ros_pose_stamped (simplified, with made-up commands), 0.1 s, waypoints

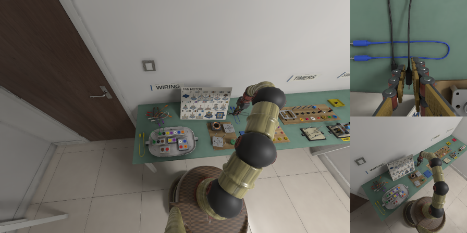R 653 -385 59, 1 -1 -100, -100 -6 -1, 11. Base. Camera 50 184 932, 55 -1 -83, -3 -100 0
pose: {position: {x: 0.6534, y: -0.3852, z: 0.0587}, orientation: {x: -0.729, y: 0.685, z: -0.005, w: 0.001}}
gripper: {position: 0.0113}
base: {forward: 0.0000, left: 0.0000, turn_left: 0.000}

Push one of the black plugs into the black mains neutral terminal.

pose: {position: {x: 0.6538, y: -0.3851, z: 0.0624}, orientation: {x: -0.727, y: 0.686, z: -0.004, w: 0.000}}
gripper: {position: 0.0094}
base: {forward: 0.0000, left: 0.0005, turn_left: 0.000}
